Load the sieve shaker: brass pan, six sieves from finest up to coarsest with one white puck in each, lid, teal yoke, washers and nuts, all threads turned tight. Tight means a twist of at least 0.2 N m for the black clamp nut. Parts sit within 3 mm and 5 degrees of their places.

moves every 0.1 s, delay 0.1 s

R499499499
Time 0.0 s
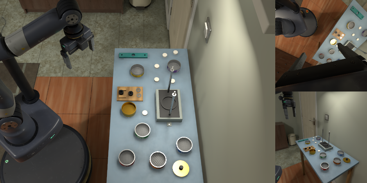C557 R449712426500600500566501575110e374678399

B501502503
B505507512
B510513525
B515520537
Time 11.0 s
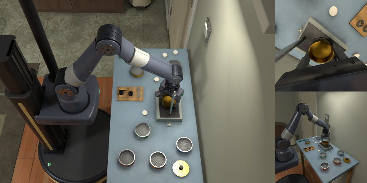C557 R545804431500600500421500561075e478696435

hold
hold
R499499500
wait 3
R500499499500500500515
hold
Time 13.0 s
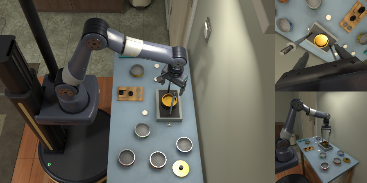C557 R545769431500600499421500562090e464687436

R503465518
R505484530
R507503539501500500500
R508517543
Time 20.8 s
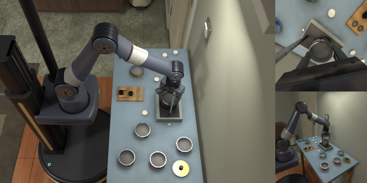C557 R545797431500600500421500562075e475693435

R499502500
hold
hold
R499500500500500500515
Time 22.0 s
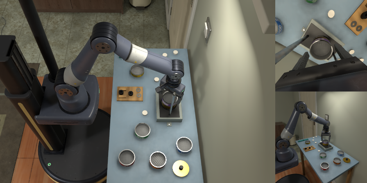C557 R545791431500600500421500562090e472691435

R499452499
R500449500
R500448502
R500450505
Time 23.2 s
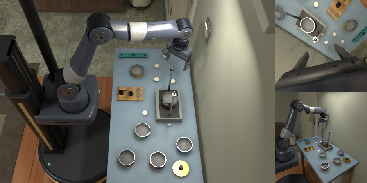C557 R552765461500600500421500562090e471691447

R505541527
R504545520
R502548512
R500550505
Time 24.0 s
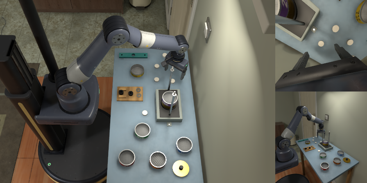C557 R554804472500600500421500562090e484703454

R499509499
hold
hold
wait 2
R499504499500500500460
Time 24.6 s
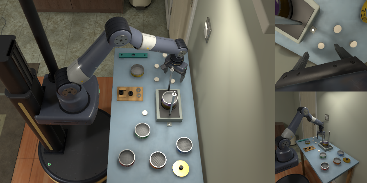C557 R554807472500600500421500562090e485703454

R499511499500500500460
R499520499500500500460
R499525499500500500460
R499519499500500500460
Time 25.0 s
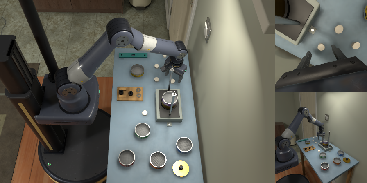C557 R554813471500600500421500562063e488707455

R499511499500500500460
R499504499
hold
hold
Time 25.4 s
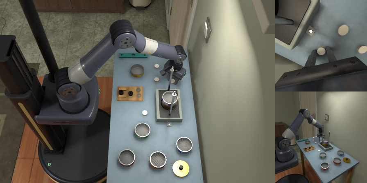C557 R554818471499600500421500562027e490708455

hold
R499491500
R499481500
R500466500
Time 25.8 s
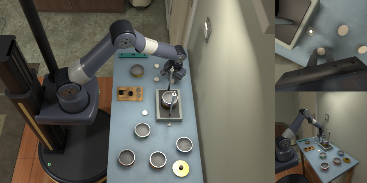C557 R554816471499600500421500562026e488706455

R500455499
R499448499
R499446499
R499446499
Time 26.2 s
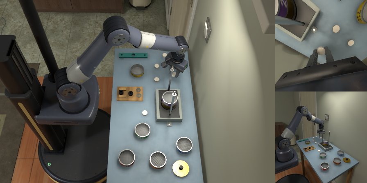C557 R554796471500600500421500562026e480699453

R498446499
R492448495
R485452490
R474464483
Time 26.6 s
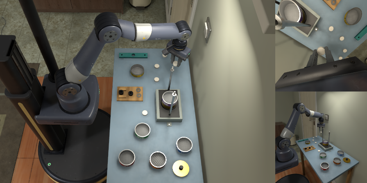C557 R552773470500600500421500562026e472692450

R464477476
R458492472
R456503471500500500500
R457508469
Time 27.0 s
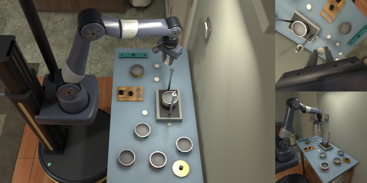C557 R536765460500600500421500562026e454683444

R463509468
R481509467
R500507466
R522504468
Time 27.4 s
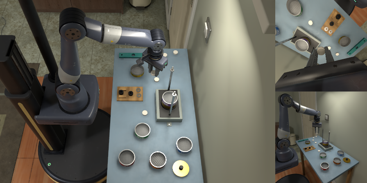C557 R524769446500600500421500562026e447681439

R537503471
R541510475
R537519479
R525533486
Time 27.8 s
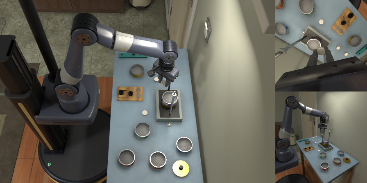C557 R539773434499600500421499562026e463686436

R513544493
R505547497
R501541499
R498529500
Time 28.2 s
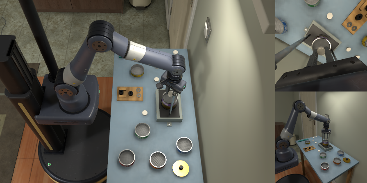C557 R545792431499600500421499562026e473692435

R498515500
R499505500
hold
R499500500
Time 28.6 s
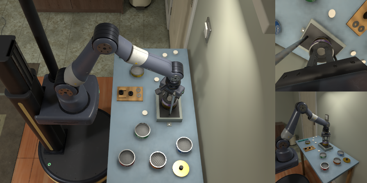C557 R545798431500600500421500562026e475693435

hold
R499499500500500500514
hold
hold
hold
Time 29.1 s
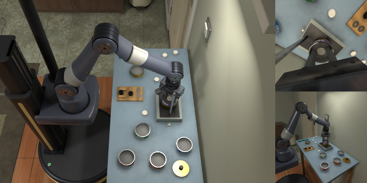C557 R545798431500600500421500562040e475693435

R500498500
R500491500
R499481499
R499466499
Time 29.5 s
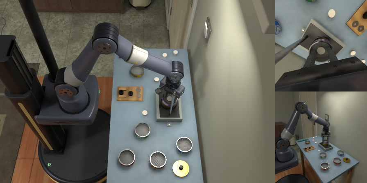C557 R545796431500600500421500562040e473692435

R499453499
R493451499
R486457497
R472470493
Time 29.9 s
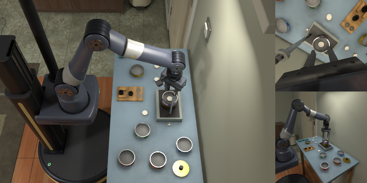C557 R543776430500600500421500562040e463687435

R458485489
R452496483
R453502475
R459508466
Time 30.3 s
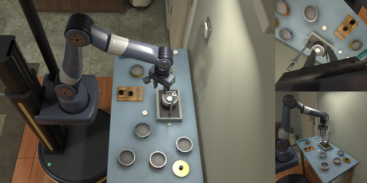C557 R525771424500600500421500562040e446680434

R468512459
R473514453
R476514451
R478515451
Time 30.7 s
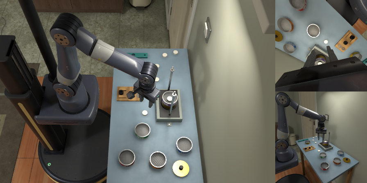C557 R511776406500600501421500562040e441679431

R479515451
R479515451
R479515450
R479515451
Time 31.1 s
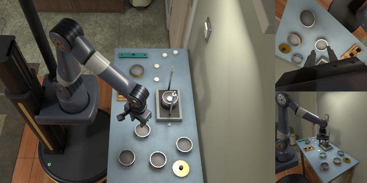C557 R502783385500600501421499562040e443681424

R479516451
R481518456
R484520463
R490521476
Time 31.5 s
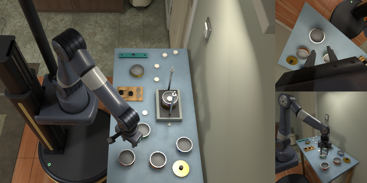C557 R493790365500600501421499562040e446684413

R496519489
R499511497
hold
hold
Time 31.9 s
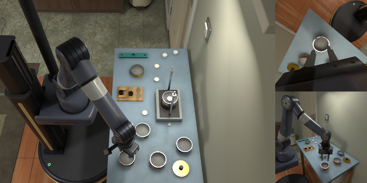C557 R491797361500600501421500562040e448685410

hold
hold
R500500501
hold
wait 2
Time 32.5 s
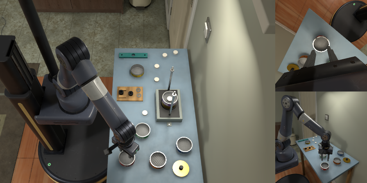C557 R491797361500600500421500562040e448685410

R500503500500500500540
R500507500500500500540
R500510501500500500540
R500511501500500500540
R500511501500500500532
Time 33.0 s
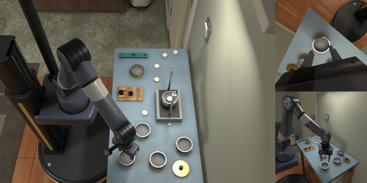C557 R492800361500600500421500562063e450687408

R500511500
R500511500
R499511500
R500510501
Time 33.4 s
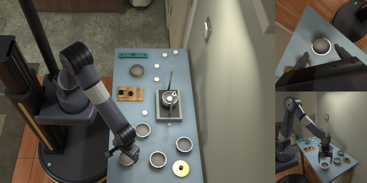C557 R492805361500600500421499562091e452688406

R500511500
R500514500
R499517500
R499516501
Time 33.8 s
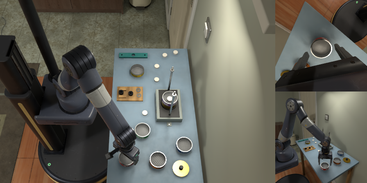C557 R492811361500600500421500562091e455691403

R499513501
R500507500
hold
hold
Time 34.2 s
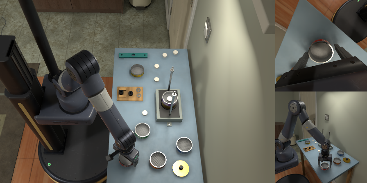C557 R492816361500600500421500562091e457692401

hold
R500499500500500500476
hold
hold
hold
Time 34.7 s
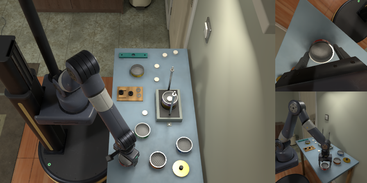C557 R492816361500600500421500562076e457692401

hold
hold
R500496501
R500488502
R504479510
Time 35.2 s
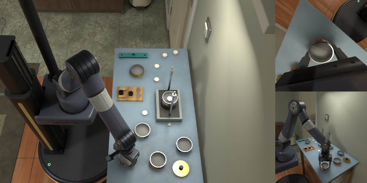C557 R492814361500600500421500562075e456691402

R510473521
R516470532
R519471538
R519474541
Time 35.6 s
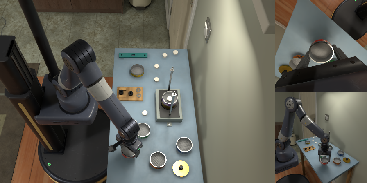C557 R497803372500600500421500562075e452685414

R520475541
R520474541
R520474541
R520474542
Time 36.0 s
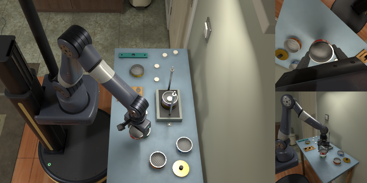C557 R506791390500600500421500562075e448682425

R520474541
R521473542
R521474542
R521474541
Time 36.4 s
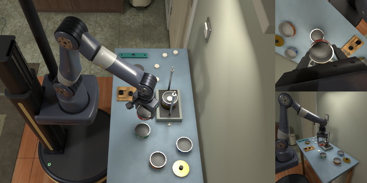C557 R515780408500600499421500562075e445680432

R521474541
R523476538
R528479535
R536486525
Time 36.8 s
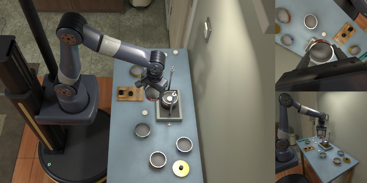C557 R525769426500600499421500562075e449681436

R543495512
R541509504
R530525500
R516536499
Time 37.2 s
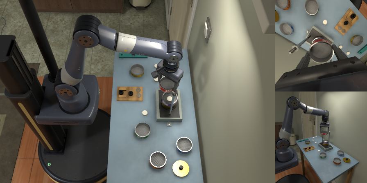C557 R543769431499600500421499562075e464687436

R505542499
R500538499
R499525499500500499500
R498513499
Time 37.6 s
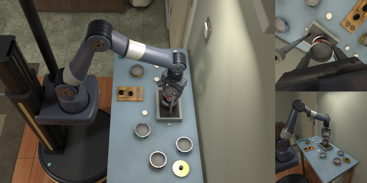C557 R545786431499600500421500562075e471691435

hold
R499500500
R500499500
hold
hold
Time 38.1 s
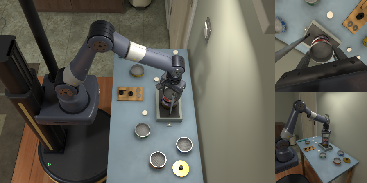C557 R545788431500600500421500562075e471691435

hold
hold
hold
R498499499
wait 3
R499500499
R499501499
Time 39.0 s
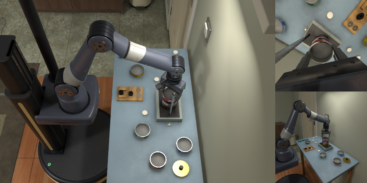C557 R545788431500600500421500562075e471691435

R499503499
R499503500
R499503500
R499503500
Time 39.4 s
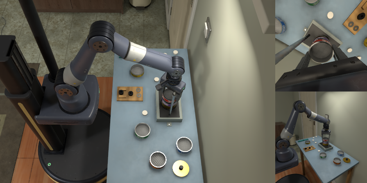C557 R545790431500600500421500562075e471691435

R499504500
R499504500
hold
R499500499
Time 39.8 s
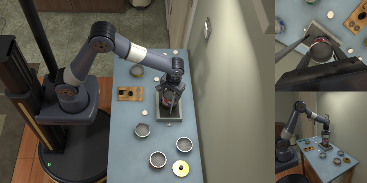C557 R545792431500600500421500562075e472691435

R499500499
hold
hold
R500500500500500500515
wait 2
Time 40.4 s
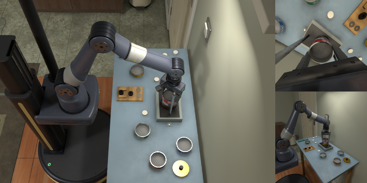C557 R545792431500600500421500562080e472692435

hold
hold
hold
R499495499
R499487499
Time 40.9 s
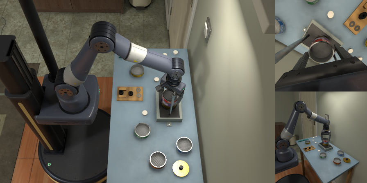C557 R545792431500600500421500562090e472691435

R497474501
R493460503
R483456509
R469465515
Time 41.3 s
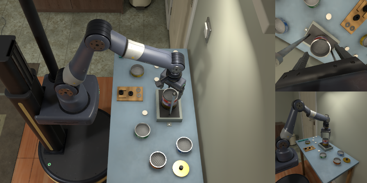C557 R543778432500600500421500562090e463687436

R460478521
R456491526
R461506531
R471518537
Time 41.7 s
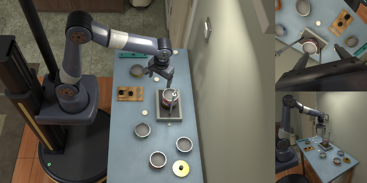C557 R526771442500600500421500562090e447681439

R488527539
R504533538
R515536536
R519537535
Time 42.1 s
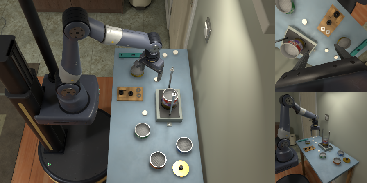C557 R523784459500600499421500562090e454683445

R519539533
R518539529
R513534521
R507527511
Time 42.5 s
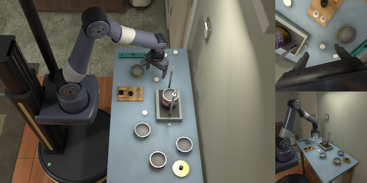C557 R531801473499600499421500562090e469691453

R502516503
R500506499
hold
hold
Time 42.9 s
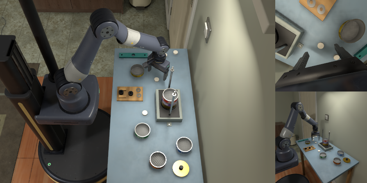C557 R532807474500600500421500562090e472693454

hold
R500505499500500500460
R500512499500500500460
R499520499500500500460
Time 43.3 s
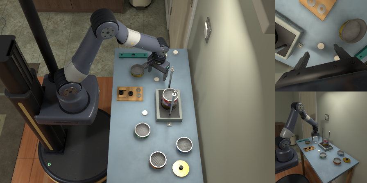C557 R532809474500600500421500562077e473694455

R499523499500500499460
R499519499500500500460
R499512499501500500460
R500505499
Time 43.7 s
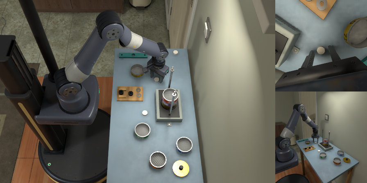C557 R532818474500600500421500562041e478698456

hold
hold
hold
R499492499
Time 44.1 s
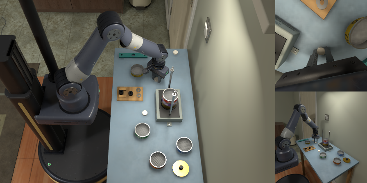C557 R532818474500600500421500562026e478698456

R498483497500500500492
R494471490
R489463483
R486458477
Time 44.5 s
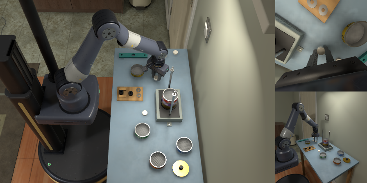C557 R530807470500600501421500562026e470691452

R484459474
R483459473
R483458472
R485459471
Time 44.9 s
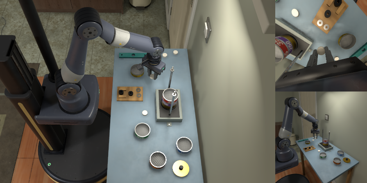C557 R523788459500600501421500562026e454683444

R488460470
R499464468
R513470467499500500500
R528481468
